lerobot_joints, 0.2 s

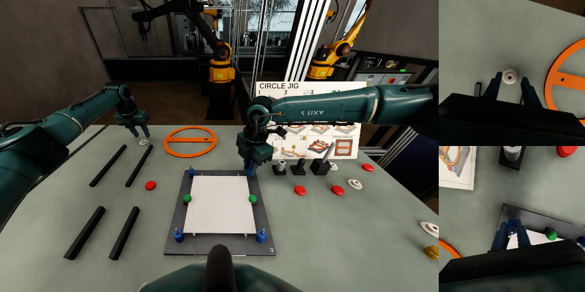R joints 107 28 -110 99 -77 77 -53, 456 -101 901, 0 -1 -100, -87 -50 0, 18. L joints 86 29 -75 36 76 -82 5, 672 353 896, 21 0 -98, -1 -100 0, 41. Torso joints 323. Base. Head 0 38. Camera 116 0 1263, 79 0 -61, 0 -100 0
{"right_j1.pos": 107.2, "right_j2.pos": 28.4, "right_j3.pos": -110.0, "right_j4.pos": 99.4, "right_j5.pos": -77.1, "right_j6.pos": 76.9, "right_j7.pos": -53.1, "right_grip.pos": 17, "left_j1.pos": 85.6, "left_j2.pos": 29.4, "left_j3.pos": -75.3, "left_j4.pos": 36.3, "left_j5.pos": 76.3, "left_j6.pos": -82.4, "left_j7.pos": 5.3, "left_grip.pos": 37, "t1.pos": 322.7, "forward.pos": 0.0, "left.pos": 0.0, "turn_left.pos": 0.0, "pan.pos": 0.1, "tilt.pos": 37.9}

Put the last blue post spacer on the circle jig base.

{"right_j1.pos": 105.8, "right_j2.pos": 28.4, "right_j3.pos": -110.8, "right_j4.pos": 99.8, "right_j5.pos": -78.7, "right_j6.pos": 75.4, "right_j7.pos": -52.4, "right_grip.pos": 0, "left_j1.pos": 85.6, "left_j2.pos": 29.5, "left_j3.pos": -75.3, "left_j4.pos": 36.4, "left_j5.pos": 76.3, "left_j6.pos": -82.4, "left_j7.pos": 5.3, "left_grip.pos": 37, "t1.pos": 322.8, "forward.pos": 0.0, "left.pos": 0.0, "turn_left.pos": 0.0, "pan.pos": 0.1, "tilt.pos": 37.9}
